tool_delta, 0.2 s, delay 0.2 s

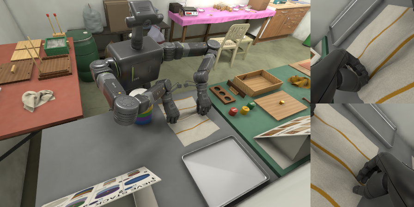R 139 719 567, 0 100 1, 52 0 -86, 11, tips 16 24 127, 21 49 123, 5 51 122, -10 39 92, -20 40 80. L 319 720 641, 2 100 -2, -28 2 96, 2, tips 19 -41 124, 20 -53 124, 4 -64 126, -12 -51 118, -26 -52 107. Base. Camera 736, 4 72 70, 100 -5 0

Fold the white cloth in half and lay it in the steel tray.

R499504505498499501489t503518496i500500500m500500500r500500507l500500505 L500502504498501500498t500498500i500504499m501514496r501500500l500500500 B500500500
